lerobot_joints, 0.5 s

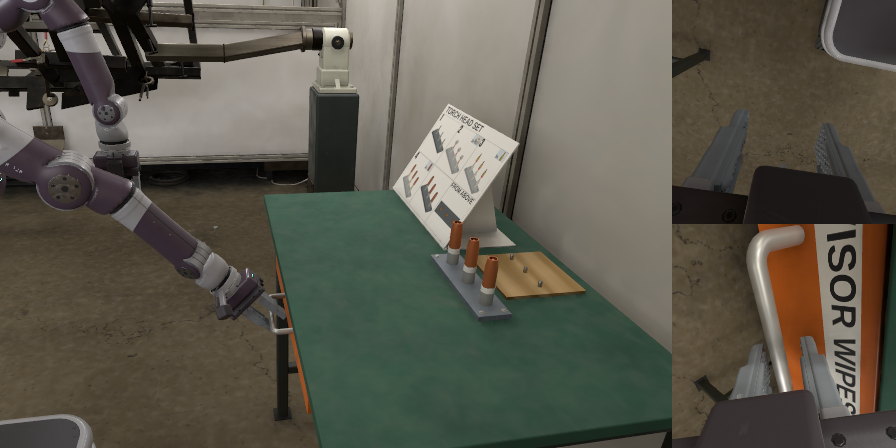R joints -6 79 35 25 -137 7 51, 708 -139 732, 72 -1 -70, 70 0 72, 29. L joints -5 24 20 118 -1 18 -84, 375 162 899, 0 0 -100, -100 0 0, 60. Torso joints 714. Base. Camera 608 -1143 1414, 20 89 -41, 98 -21 4
{"right_j1.pos": -6.1, "right_j2.pos": 78.8, "right_j3.pos": 35.1, "right_j4.pos": 25.4, "right_j5.pos": -136.6, "right_j6.pos": 7.0, "right_j7.pos": 50.9, "right_grip.pos": 31, "left_j1.pos": -5.0, "left_j2.pos": 24.1, "left_j3.pos": 20.3, "left_j4.pos": 118.2, "left_j5.pos": -0.6, "left_j6.pos": 17.5, "left_j7.pos": -84.3, "left_grip.pos": 63, "t1.pos": 713.7, "forward.pos": 0.0, "left.pos": 0.0, "turn_left.pos": 0.0}

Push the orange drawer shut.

{"right_j1.pos": -6.3, "right_j2.pos": 73.8, "right_j3.pos": 42.6, "right_j4.pos": 23.6, "right_j5.pos": -138.1, "right_j6.pos": 7.4, "right_j7.pos": 52.6, "right_grip.pos": 32, "left_j1.pos": -5.0, "left_j2.pos": 23.9, "left_j3.pos": 20.3, "left_j4.pos": 118.4, "left_j5.pos": -0.6, "left_j6.pos": 17.5, "left_j7.pos": -84.3, "left_grip.pos": 63, "t1.pos": 713.7, "forward.pos": 0.1, "left.pos": 0.0, "turn_left.pos": 0.0}
